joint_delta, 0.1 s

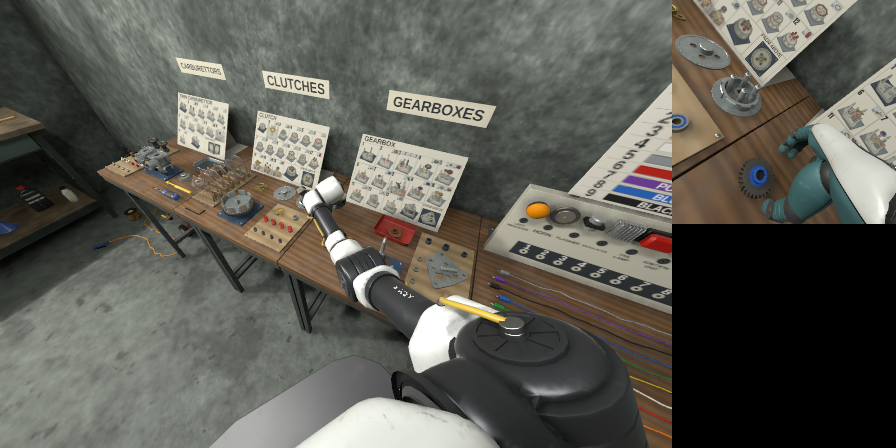R joints 45 6 46 -18 -60 38, 656 -345 62, -1 0 -100, 81 -59 0, 63, tips 15 8 125, 24 85 126, 6 86 125, -10 40 66, -22 39 59. Torso joints 434. Base. Head -29 46. Camera 65 -42 688, 61 -33 -72, -48 -88 0

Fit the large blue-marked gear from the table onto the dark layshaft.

R526488424473545533501t500499500i500500500m500500500r500500500l500500499 B500500500
